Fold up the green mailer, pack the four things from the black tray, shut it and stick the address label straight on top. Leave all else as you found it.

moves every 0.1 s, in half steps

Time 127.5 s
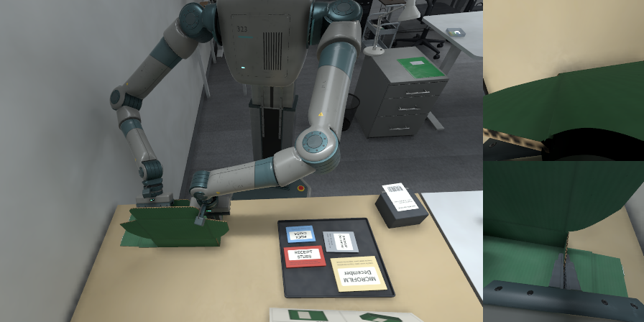C547 R400717355499578437400500501002e368633468 L459709359500600500400500503011e539612359

hold
hold
hold
hold
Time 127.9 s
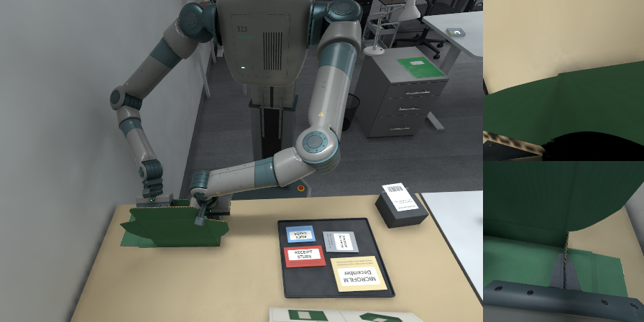C547 R400717355499578437400500501002e368633468 L459709359500600500400500503010e539612359

hold
hold
hold
hold
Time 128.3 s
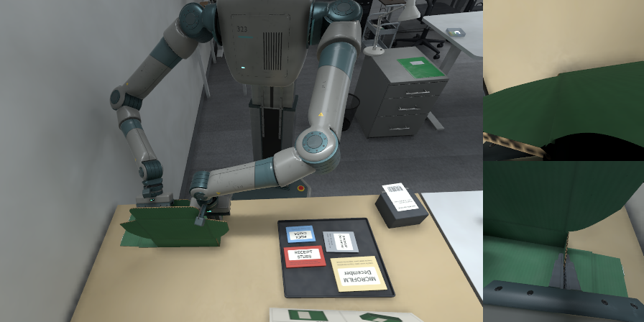C547 R400717355499578437400500501002e368633468 L459709359500600500400500503010e539612359

hold
hold
hold
hold
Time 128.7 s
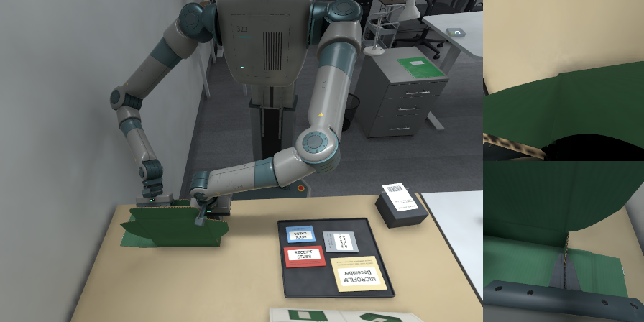C547 R400717355499578437400500501002e368633469 L459709359500600500400500503009e539612359

hold
hold
Re511512499
Re518526509
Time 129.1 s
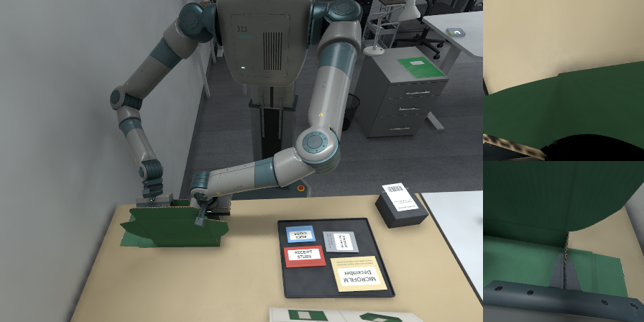C547 R400717355499578437400500501002e368634469 L459709358500600500400500503009e539612359

Re526540516
Re530548520
Re535552520
Re539552520
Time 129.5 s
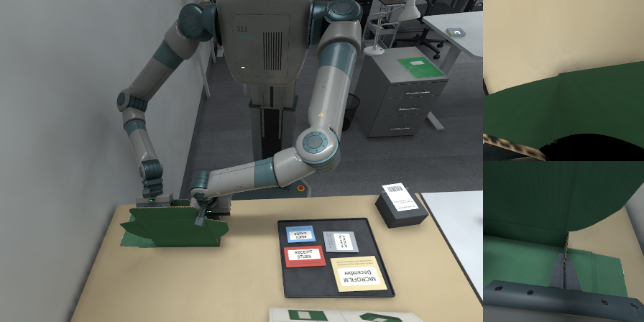C547 R400717355499578437400500501002e372640473 L459709358500600500400500503009e539612359

Re542554521
Re546554519
R501518506
L498504501
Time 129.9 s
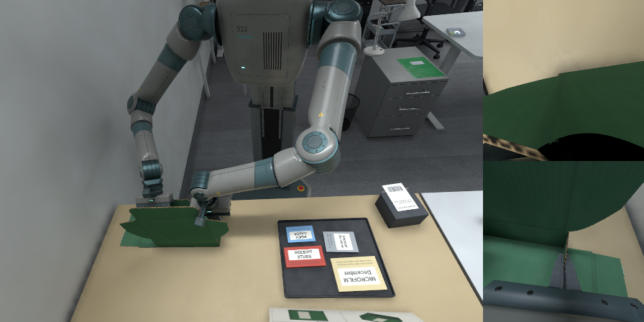C547 R400717355499578437400500501002e377647477 L459709358500600500400500503009e539612359

hold
hold
L498504501
hold
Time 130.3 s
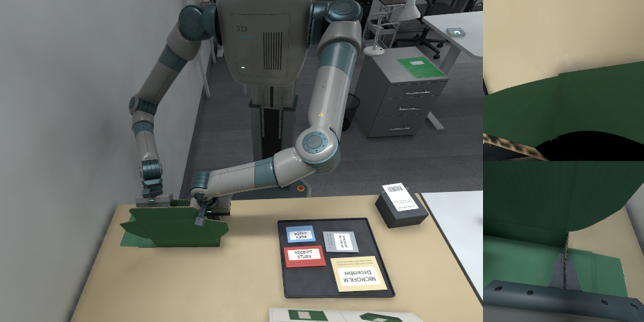C547 R400717355499578438400500501002e378648477 L459709358500600500400500503009e538612359

hold
R501516506505500502526
R501508506
R499482507
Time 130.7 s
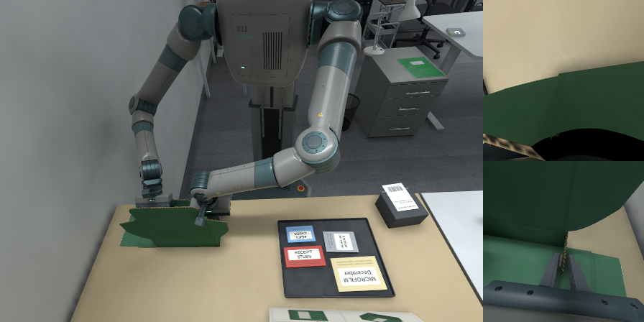C547 R399717355498579438400499502028e378648477 L459709358500600500400500503009e538612359

R507452505
R505418502500500500500
R504398503
R504392503
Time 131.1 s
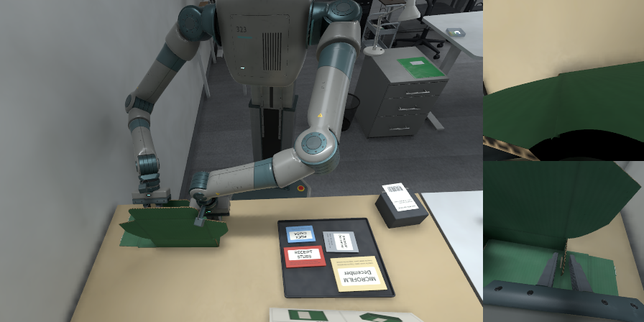C547 R400707355499579439400499502028e375644477 L459709358500600500400500503008e538612359

R506396504
R528416515501498497500
R553442529499496494500
R587466548500494491500
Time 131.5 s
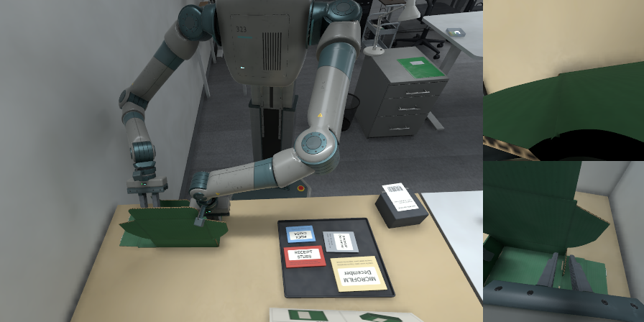C547 R403693357500579439400501501028e371640477 L459709358500600500400500503008e538612359

R613482559499494489500
R632490566499492489500
R640496568501492488500
R643498566501492488500
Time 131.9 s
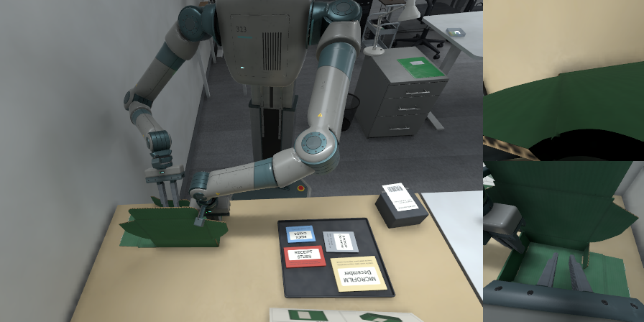C547 R422691367507579439400506497028e374644481 L459709358500600500400500503008e538612359

R644502564499494489500
R646508549499494489500
R642512533
R623514516499496494500
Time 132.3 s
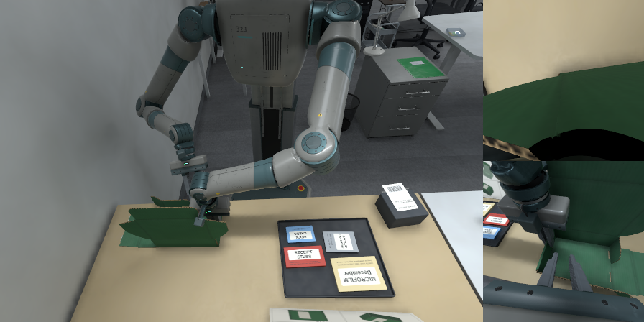C547 R445692375513578439401512494028e384654482 L459709358500600500400500503008e538612359

R598512507
R562508502
hold
hold
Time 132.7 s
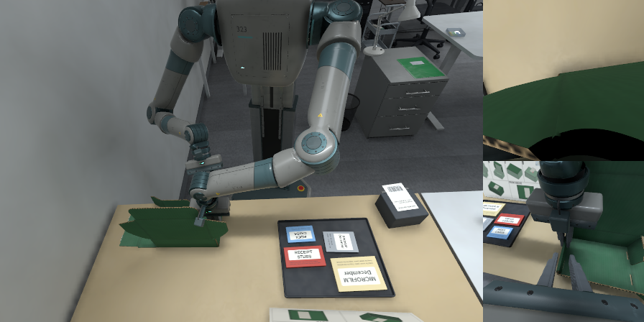C547 R457694376515578439401514493028e393661479 L459709358500600500400500503008e538612360

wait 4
R503498501
R504496503
hold
hold
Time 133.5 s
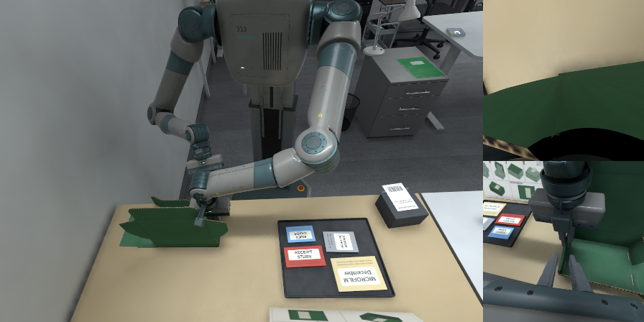C547 R458694376515577439401514493028e393661479 L459709358500600500400500503008e538612360

R503498501
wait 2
R500512500500500500472
R500524500
R499534503 L501504502
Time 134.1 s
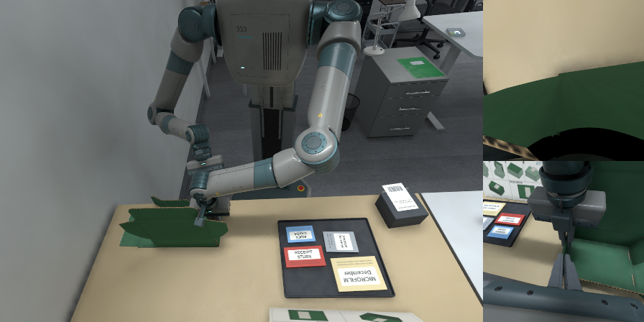C547 R458695376515577439401514493000e393661480 L459709358500600500400500503008e538612360

R499534503 L501506502
R499534503 L501510502
R496532502e498500505 L501512502
R495538503 L501514502
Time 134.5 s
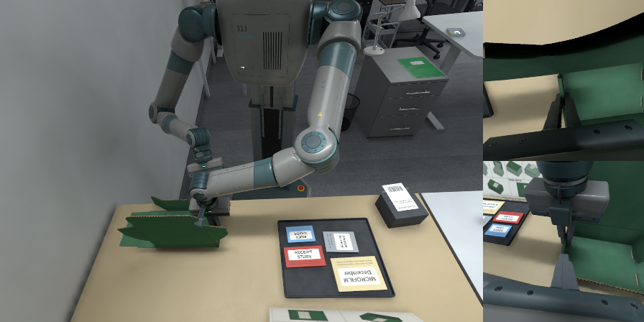C547 R458699376516576437401514492000e393662482 L459709358500600500400500503009e538613360

R494542501 L501516502
R492542502
hold
L503512501
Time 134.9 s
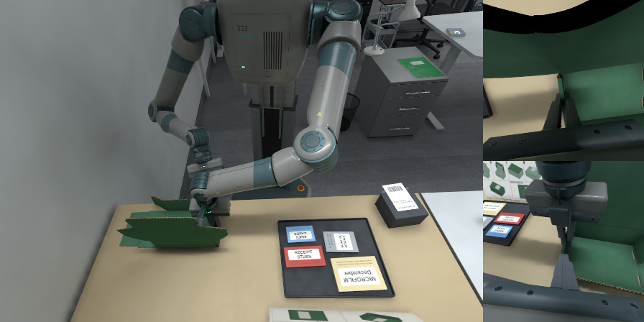C547 R458699376517575436402516492000e392661483 L459710358500600499400500503009e537613360

hold
L503510501
hold
hold
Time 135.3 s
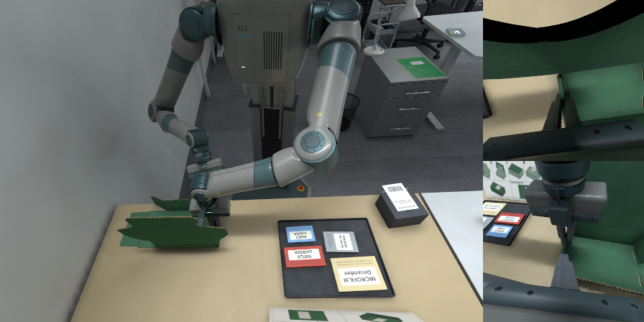C547 R457699376517575436402516492000e392661483 L458710358500600499400500503009e538613360

hold
hold
R492542502 L503510501
R492546502
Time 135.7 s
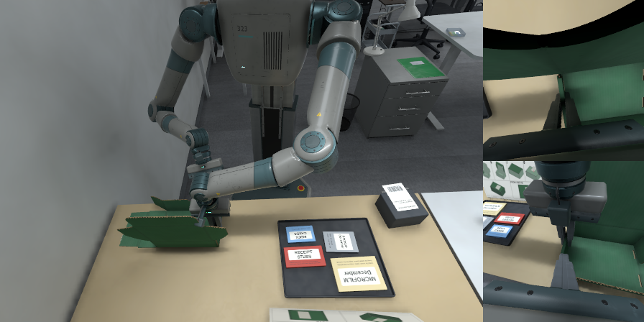C547 R457699376518575436402516492000e392661483 L458711358500600500400500503009e538614360

L503512501
hold
hold
R494528501 L503504501500500500490
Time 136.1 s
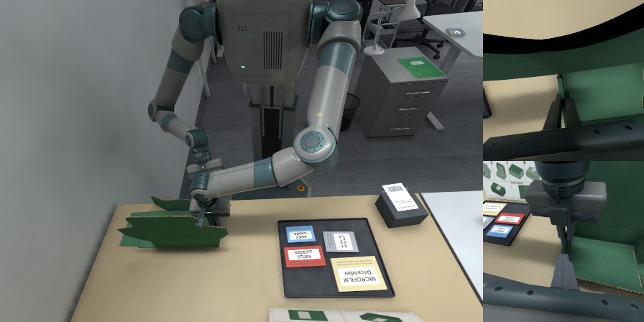C547 R457700376518575436402516491000e392661484 L458711358500600500400500503009e538614360

R496506502 L503500501
R498476505 L503498501
R501448515508502507500 L507498501
R501444547515504508500 L527498500
